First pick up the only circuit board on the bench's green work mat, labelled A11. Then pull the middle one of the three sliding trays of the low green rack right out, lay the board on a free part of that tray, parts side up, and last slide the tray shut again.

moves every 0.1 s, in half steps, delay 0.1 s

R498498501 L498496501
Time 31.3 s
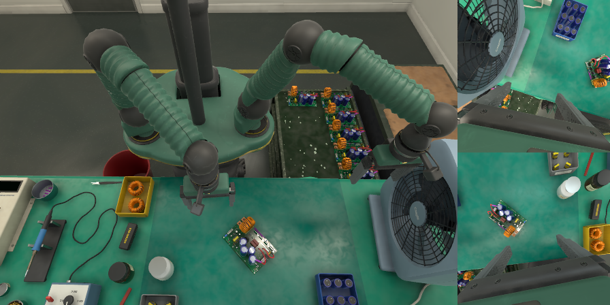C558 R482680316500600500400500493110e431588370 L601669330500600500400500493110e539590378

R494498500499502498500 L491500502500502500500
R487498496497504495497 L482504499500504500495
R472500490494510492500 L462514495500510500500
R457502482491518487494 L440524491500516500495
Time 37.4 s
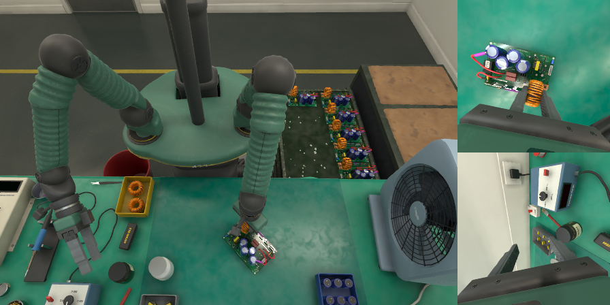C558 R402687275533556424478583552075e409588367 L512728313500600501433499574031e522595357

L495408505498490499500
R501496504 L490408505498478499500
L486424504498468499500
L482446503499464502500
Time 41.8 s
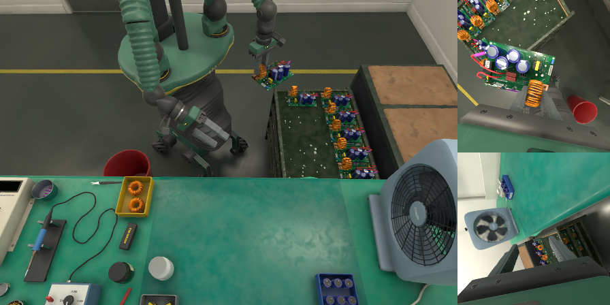C558 R492687381578556473447583519075e428588448 L531697482499600499423499436031e491586536

B444525564
B449524559
B456521551
B463518542
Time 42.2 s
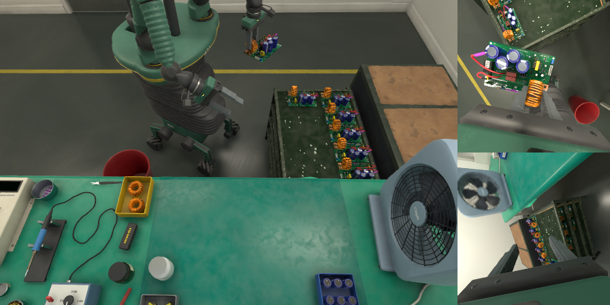C558 R504687419582556489444583508075e429588471 L523697525500600499437499423031e474586570

B472514532
B483509521
B493503509
hold
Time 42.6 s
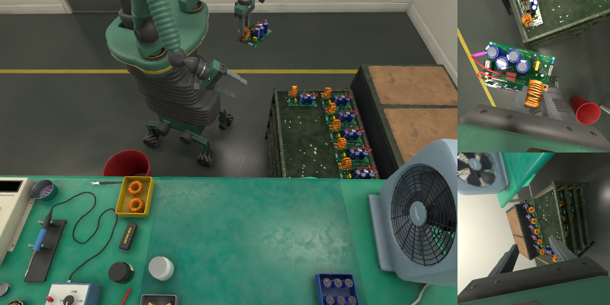C558 R508686439583556497444583502075e428588483 L515697547500600499445499416031e463586586

hold
hold
hold
hold
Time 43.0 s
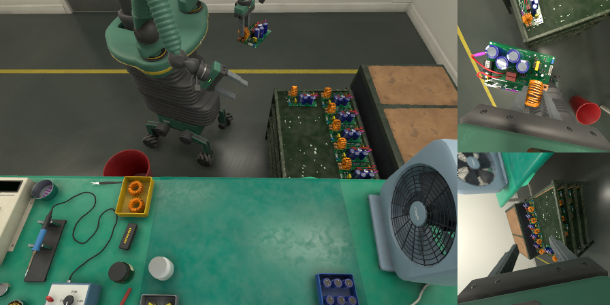C558 R508688438583556498444583502075e428588483 L515697546500600500445500416031e462586586

hold
hold
hold
hold
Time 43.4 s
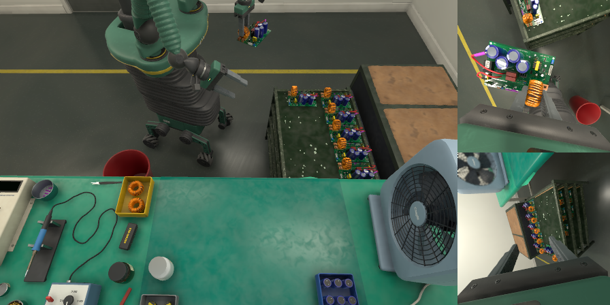C558 R508687439583556498444583502075e428588484 L515697547500600499445499416031e462586586

L498496501
R498502501 L498500501
R498510501e500514500 L499506502e500514500
R499518502e499524502 L499514502e498524501
R499522502e499530502 L499520502e498530501
